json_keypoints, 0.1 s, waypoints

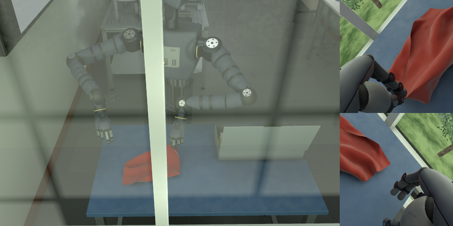R 522 -202 135, 0 0 -100, 82 57 0, 40, tips 15 19 124, 24 74 125, 6 74 125, -10 40 67, -21 39 59. L 446 121 93, 0 0 -100, -100 5 0, 0, tips 12 -40 124, 23 -45 124, 7 -50 126, -10 -43 56, -22 -42 51. Base. Camera 1681 477 1272, -76 -23 -60, -28 96 -2
{"right": {"points": [521.6, -202.0, 254.6, 497.0, -219.0, 134.6, 546.4, -184.9, 134.7], "thumb": [15.3, 19.1, 123.9], "index": [23.5, 74.3, 125.1], "middle": [5.9, 73.9, 124.8], "ring": [-9.9, 40.2, 66.6], "little": [-21.3, 39.3, 59.3]}, "left": {"points": [446.9, 120.5, 213.0, 436.4, 121.2, 93.1, 456.3, 120.3, 93.0], "thumb": [12.4, -40.1, 124.5], "index": [22.7, -45.1, 123.9], "middle": [7.3, -49.6, 126.4], "ring": [-10.0, -43.0, 55.8], "little": [-21.9, -41.8, 51.0]}, "base": [0.0, 0.0, 0.000]}

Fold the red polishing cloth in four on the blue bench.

{"right": {"points": [528.9, -160.4, 226.9, 504.5, -177.3, 106.9, 553.5, -143.5, 106.9], "thumb": [15.4, 18.8, 124.0], "index": [23.5, 73.7, 125.2], "middle": [5.9, 74.0, 124.9], "ring": [-9.8, 40.3, 66.3], "little": [-20.9, 38.8, 58.6]}, "left": {"points": [447.1, 120.8, 212.9, 436.4, 121.5, 92.9, 456.4, 120.7, 92.8], "thumb": [18.5, -70.0, 110.3], "index": [19.4, -34.2, 118.7], "middle": [4.3, -34.2, 117.4], "ring": [-10.1, -43.3, 55.7], "little": [-21.2, -40.9, 51.6]}}
